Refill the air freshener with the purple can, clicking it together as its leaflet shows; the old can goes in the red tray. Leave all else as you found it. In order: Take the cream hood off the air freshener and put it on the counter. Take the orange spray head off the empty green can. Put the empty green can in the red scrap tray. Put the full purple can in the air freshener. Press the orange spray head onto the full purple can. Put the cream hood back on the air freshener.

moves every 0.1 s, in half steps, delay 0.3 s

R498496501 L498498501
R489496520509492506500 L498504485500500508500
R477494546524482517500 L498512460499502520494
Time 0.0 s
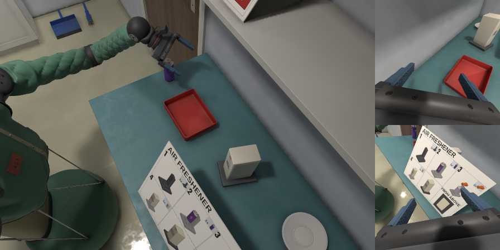C561 R484678238534561572590457494110e394737153 L499699430582550473454528416110e374755493

R468488574540470527500 L500520432501502535500
R463480594552462537497 L498526413508502548491
R463466600555458542500 L489518410520502555500
R468452595553458543500 L478500420533500554500e628418454
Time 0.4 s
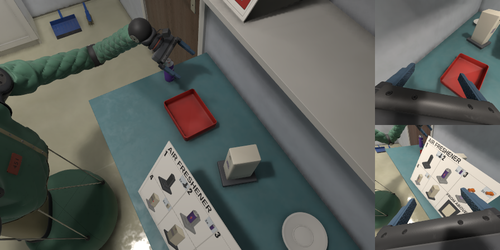C561 R481678245522554581594466497110e395739154 L499701424576558472451523416104e378753492

R477448577542464538500 L472484443538496545493e614418454
R485456556527474530500 L473476468533494530500e581424468
R489462541519482522500 L479472486528494518500e547420496
R491464533516486519500 L483470495525494513500e528392520
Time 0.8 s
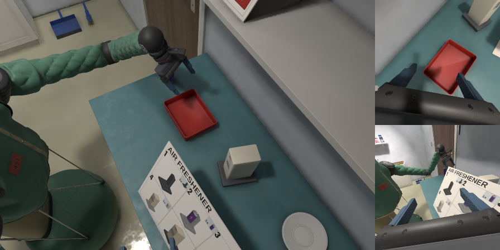C561 R475671265484520597598493518107e406746162 L497704406548586485444518419091e402740484

R494468531514486518500 L485470496524494511500e516370531
R494468529512486518500 L485470496524494511490e511358530
R496464530511486520500 L489468495525492507500e512358516
R498462532510484523500 L497462497527488499500e514364504
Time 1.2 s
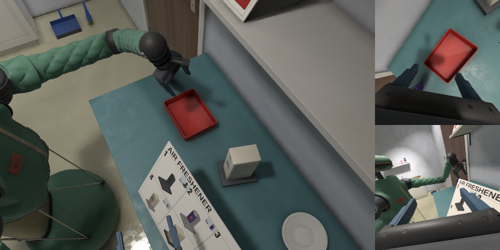C561 R474664273468503595595506531107e416749170 L493699402536593507445527421091e413721483

R501460535508484525500e533508525 L502456499530486496500e512362495
R500456537508484525500e547500542 L504454501531486494500e510358486
R502450540507482527497 L514462493524486488493e508370479
R507436558505478536507 L548488476512490472500e510392472
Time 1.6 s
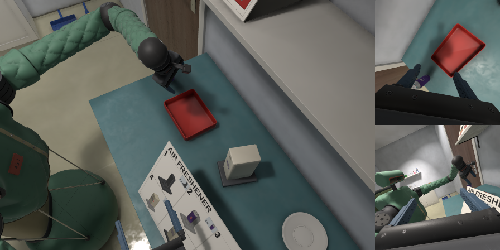C561 R474657280458490590589517543107e424750176 L492692401532590529450542424081e415690488

R514422570500476546500 L577514459496496460497e517434467
R520418580494476552500 L587534445484504459500e523492475
R522422580488478553500 L581544439474512464497e527542483
R526426581484484552500 L571548430469516469500
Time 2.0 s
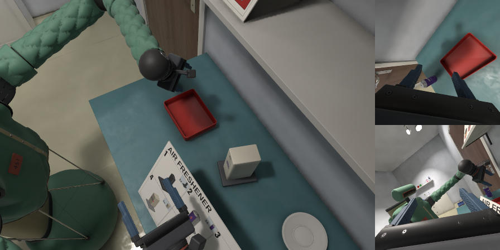C561 R476645290449475583575535556104e435749185 L500688398541580544464558427071e416662484

R529430584480488551496 L562548423466518472500
R534436588474492551500 L556550416463522478500
R542442592469496554500 L549554410460524481496
R552454593465504555500 L537552407459526485500
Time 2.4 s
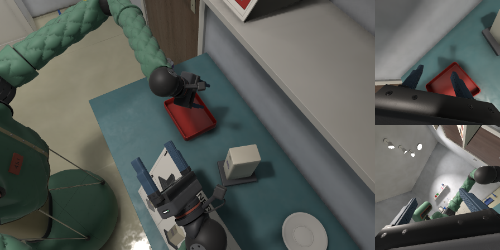C561 R482629307449463578546565561104e451739195 L517697384562574526472552419068e421665480

R563466589458514555496e530406498 L525552405457528489500e511594489
R575480582454524554500e525412500 L514552402456530492500e510594486
R589498571453534552497e519418499 L504550402456530494496e506596485
R598524551452544541500e507420488 L496546406457530497500e505594481
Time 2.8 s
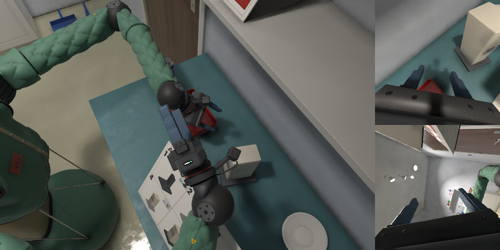C561 R492619327462464585514589543096e461721198 L527709365572569494463532413064e425682477

R601548531449550528500e499418481 L493542417463526500500e503586482
R593578517443550512500e491412473 L497536443475518502500
R575600506439542496496 L503526472
R553614502436532485500 L503514490
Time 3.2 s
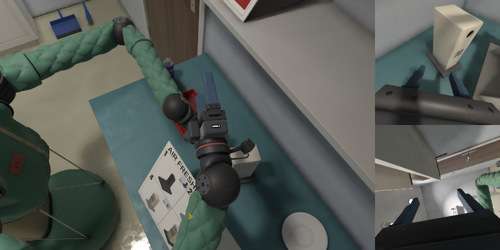C561 R511621340494488599488599511093e465702197 L528720345569561460446507416060e427699475

R537618500433520478500 L499506498
R530624498429514473500 L498500499
R523622492427510472500 L498500499498500499500
R519616484423506471500
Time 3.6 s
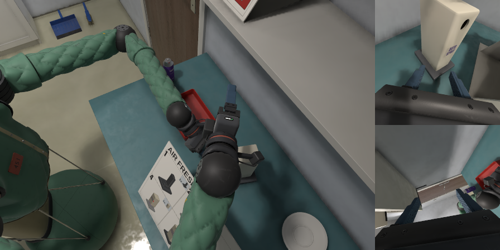C561 R526643342520530593490595472089e462684192 L529725339566558452442500419060e427707472

R514606477421502471497e519456536 L498496501
R515592469419500470507e520452541
R515576460419498470500e520458541
R514562456419498470500e521458545
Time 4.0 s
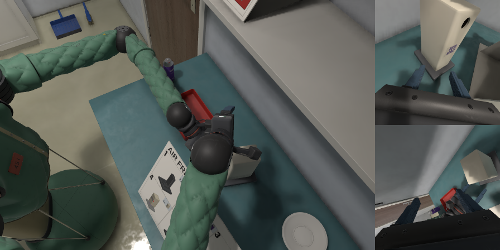C561 R531669340535568565505568427089e464675195 L529726339566557452442500419060e427708472

R513550458427498472500e519462544
R515538475455498484500
R517530492481500493503
R511520499
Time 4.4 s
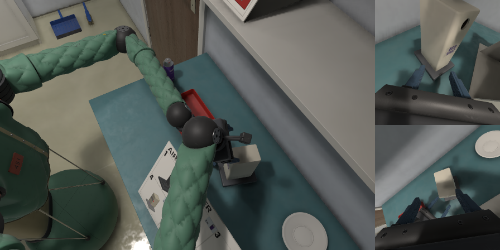C561 R535685331552583521515515402086e467664202 L529726339566557452441500419060e427708472

R502506501498500499496
R498500501
R497498503
hold
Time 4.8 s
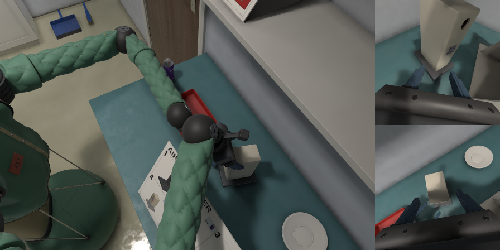C561 R538691329556582509516500401089e468662205 L529726339566557452441500419060e427708472

hold
hold
hold
hold
hold
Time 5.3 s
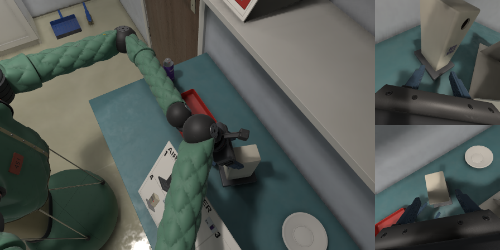C561 R538691329556582509516500401085e469662205 L529726339566557452442500419060e427708472

R495494503 L498496501
R495492503 L495494503
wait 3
R509514505 L513508491
R521532506500498500500 L526522480
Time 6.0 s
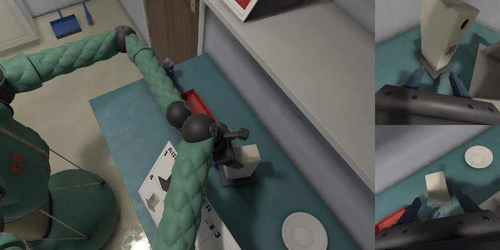C561 R538691329556582509516500401085e469662205 L529725339566557452442500419060e427708472

R533548507 L534530474500498500500
R537554508 L531528475
R533550509500498500500 L521526483e515516473
R523536508 L512522493
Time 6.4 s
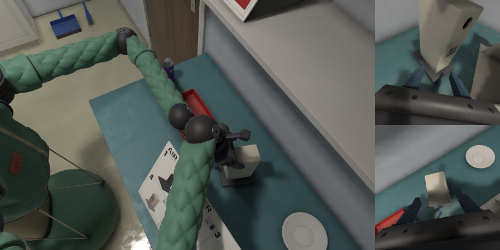C561 R540694330556583509516500401085e469664206 L532728337566557452441500419060e429709470

R517526507 L502518499
R513520506 L498518499
R507510504e507508512 L498512501
hold
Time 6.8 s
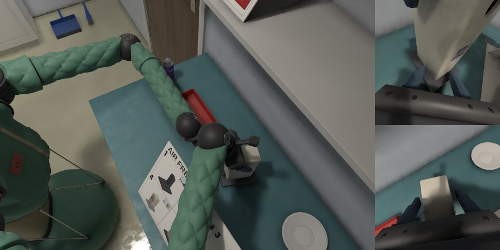C561 R548705331555583510517500402085e471669208 L537734333567558453442500418060e432712465

hold
R500500500500500500460
R500498500500500500460
R500498500500500500460
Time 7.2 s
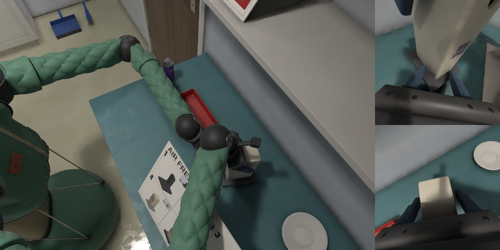C561 R550708331556583510518500402085e472670209 L537735333567556452442500418060e432714464

R498498499500500500460
R498498501500500500490
R498498501500500500490
R498498501500500500490
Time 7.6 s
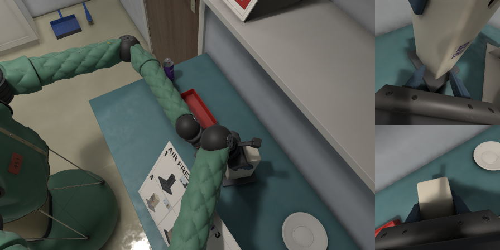C561 R550708331556583510518500402059e472671209 L537735333567556452442500418060e432714464

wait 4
Re504494509
Re500470508
Re497452510
Re497448512
Re496448514
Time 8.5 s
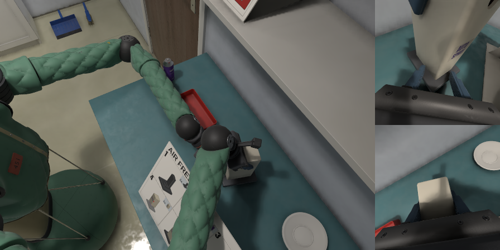C561 R550708331556583510518500402059e472670209 L537735333567556452442500418060e432714464

Re496450515
Re495448517
Re495448519
Re496452522
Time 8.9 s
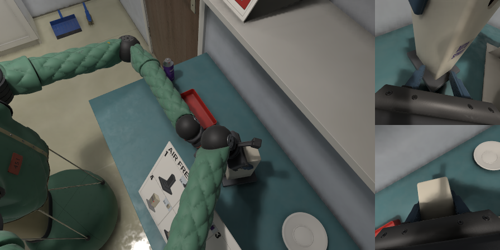C561 R550708331556583510518500402059e470658210 L537735333567556452442500418060e432714464

Re496452524
Re493448525
Re495456526
hold
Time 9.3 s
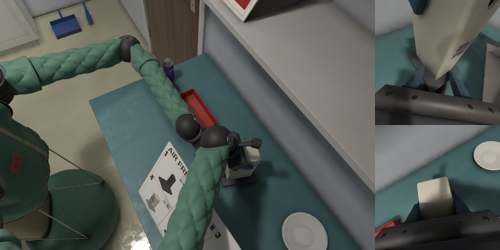C561 R550708331556582510518500402059e468646212 L537735333567556452442500418060e432714464

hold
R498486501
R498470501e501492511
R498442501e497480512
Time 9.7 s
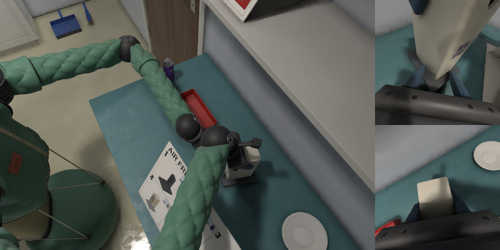C561 R550708331556582510518500402059e465636214 L537735333567556452442500418060e432714464

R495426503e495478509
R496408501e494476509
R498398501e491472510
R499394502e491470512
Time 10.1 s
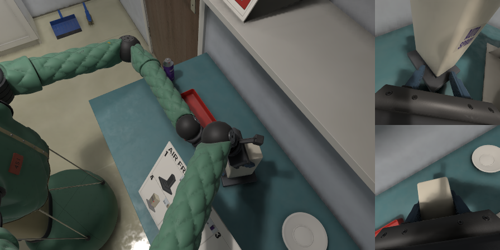C561 R550701331555583510518500402059e464633214 L537735333567556452442500418060e432714464

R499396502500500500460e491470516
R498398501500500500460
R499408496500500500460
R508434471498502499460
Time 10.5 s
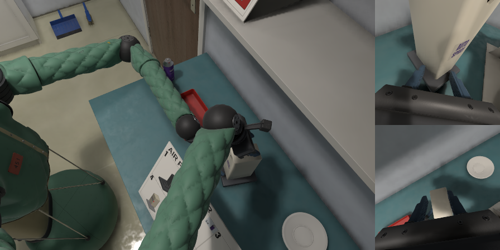C561 R550680331555583510518501402049e460626214 L537735333567556452442500418060e432714464

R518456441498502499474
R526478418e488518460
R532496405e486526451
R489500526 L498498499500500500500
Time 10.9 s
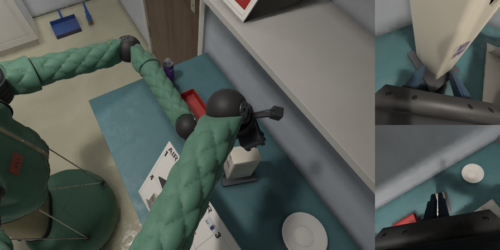C561 R551664327555583509517500401000e457621213 L537735333567556452442500418060e432714464

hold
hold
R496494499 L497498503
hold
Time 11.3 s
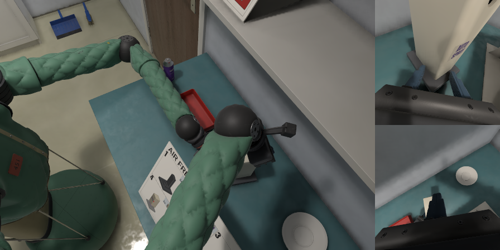C561 R553663322555583510518501402000e455623208 L537735332568556452442500418060e431714465

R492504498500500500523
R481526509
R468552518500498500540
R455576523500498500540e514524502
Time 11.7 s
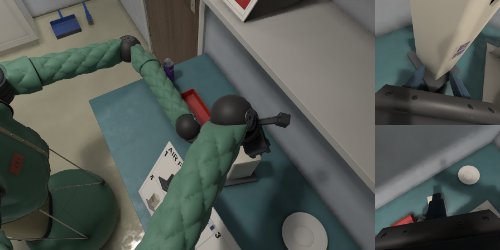C561 R553662323555583509517500401000e455622210 L537735332567556452442500419060e432714464

R449588520500500500540e516526502
R454586519500500500540e518528503
R462578517502498501525e521530506
R481560509e520528510
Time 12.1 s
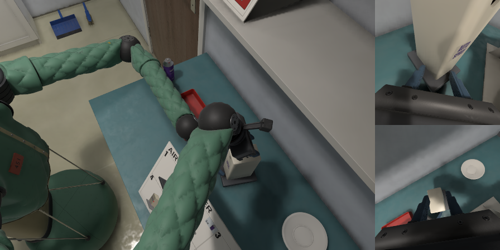C561 R546675326555583510518500402050e456624209 L537735333567556452442500418060e431714464

R493542504
R497524503
R498508501
hold
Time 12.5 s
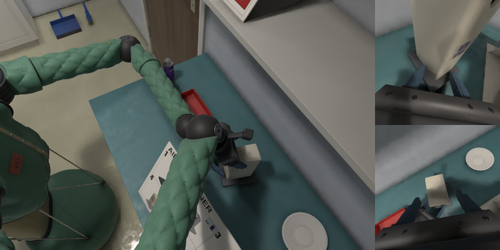C561 R540691329555583511518501402085e458628208 L537735333567556452442500418060e431714464

hold
hold
R511518505 L498506499
R527542509 L498512499501500502500
R534556511498500499500 L499514502
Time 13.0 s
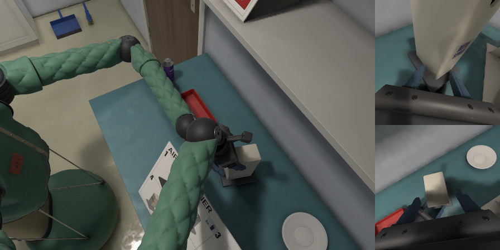C561 R540693329555583511518501402085e459630208 L537735333567556452442500418060e431714464

R535552509e529526532 L499514502
R529544508e524522527 L499514502501498502500
R521532506e519520522
R512516503 L498514499
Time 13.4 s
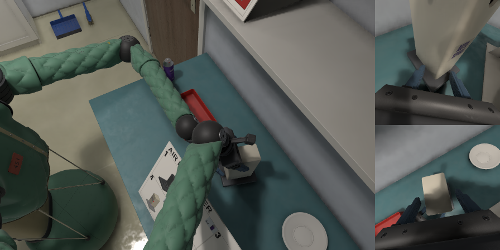C561 R545701330555583510518500402085e462634211 L537735333567556452442500419060e432714464

hold
hold
R498496501500500500460
R498496501500500500460
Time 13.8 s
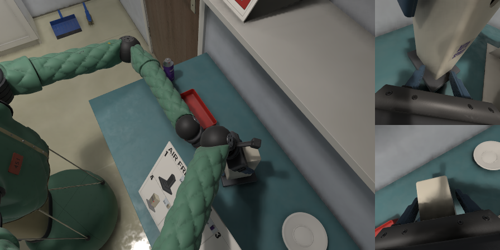C561 R550709331555583510518500402085e465637214 L537735333568556452443500418060e432715464

R498496501500500500460
hold
R498498501500500500460
R498498501500500500490
R498498501500500500490
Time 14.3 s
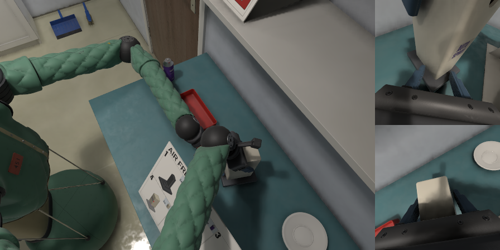C561 R550708331555583510518500402065e465637214 L537735333568556452443500418060e432715464

R498498501500500500490
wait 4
R498484501
R498468501
R498446501
R498430501
R498410501e491470510
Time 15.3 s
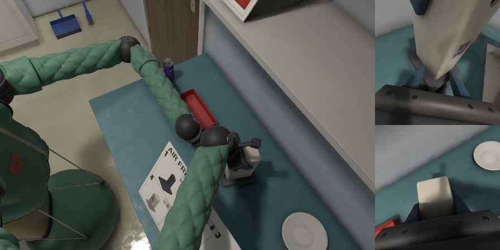C561 R550708331555583510518500402059e465636214 L537735333568556452443500418060e432715464

R498396501e489464511
R498390501e489466511
R499392502e490468514
R499398502
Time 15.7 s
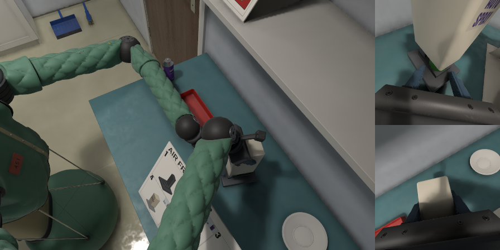C561 R550694331555583510518500402059e463631213 L537735333568556452443500418060e432715464

R501408496
R508432471
R518458441
R527478414501502498500e486516459
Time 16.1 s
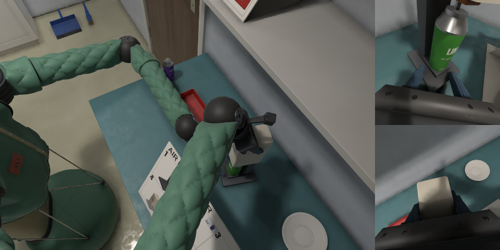C561 R550672331555583510518500402059e459623214 L537735333568556452443500418060e432715464

R530496404501504498500e486522453
R526522410500504500500e491532456
R525546422e496540460
R516574446e505544472
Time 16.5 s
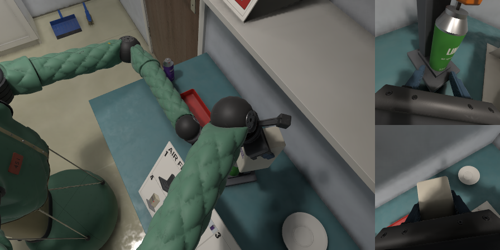C561 R554662320555583510518500402059e455623207 L537735333568556452443500418060e432715464

R507590473e512544485
R502598492e518544494
R498600499e520542501
R498600501e522540504
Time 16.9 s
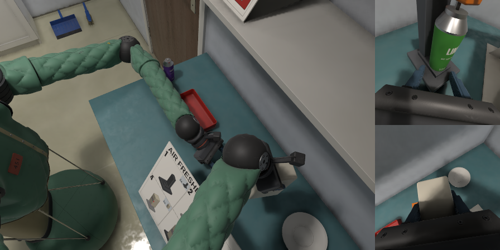C561 R559672303555583509516500401059e452630197 L537735333568556453443500418060e431715464

R496598501e521538506
R498574501
R496552501
R496526501
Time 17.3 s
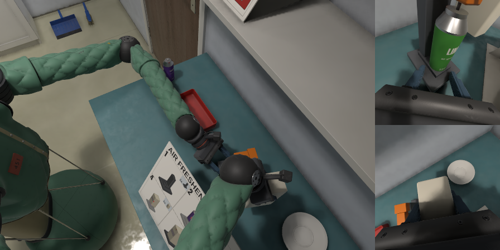C561 R560694302556583509516500401059e454638195 L537735333568556452443500418060e431715464

R498506501
hold
hold
R498514501
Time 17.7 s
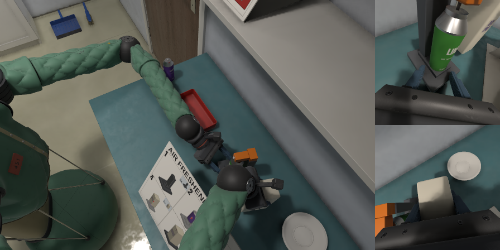C561 R559707301556583509516500401059e456643194 L537735333568556452443500418060e431715464

R498532501
R499534502
R499520502
R498510501
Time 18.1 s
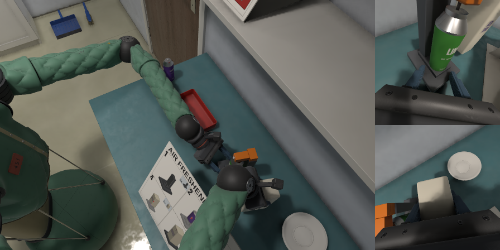C561 R560708302556583509516500401059e456643195 L537735333568556452443500418060e431715464

R498504501500500500526
hold
hold
hold
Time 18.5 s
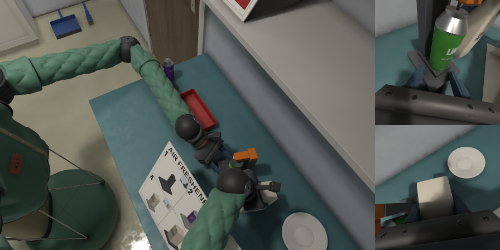C561 R560714302555583509516500401059e457646195 L537735333568556452443500418060e431715464

hold
hold
R496494501
R484478500e499490504
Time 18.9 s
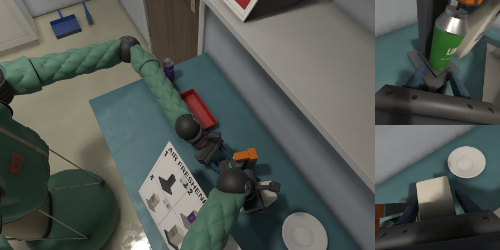C561 R560714302555583509516500401085e457646195 L537735333568556452443500418060e431715464

R472458497
R459436497
R451428504500500500493
R458434532e502474517
R468450564500500500485e521468547
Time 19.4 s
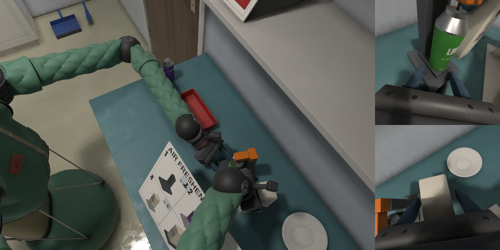C561 R556709301556583509516500401085e455644193 L537735333568556452443500418060e431715464

R477460587498498499500e532468565
R482468590498498499492e535474569
R484470589500498500500e534476573
R487472581500498500500e531480568
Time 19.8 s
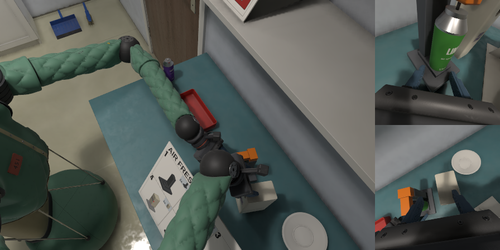C561 R548696310556582509516500401070e454637195 L537735333568556452443500418060e431715464

R493486556500498500500e525492552
R501502529e520504532
R505508512e515508521
R502502507500500500503
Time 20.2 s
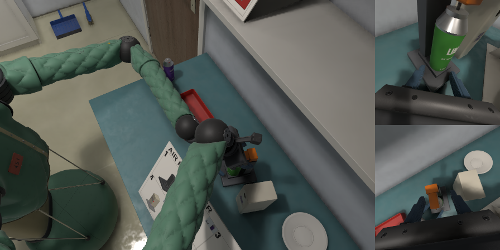C561 R546691328556582510518499402062e459631208 L537735333568556452443500418060e432715464

R499500504
R499498504500500500497
hold
hold
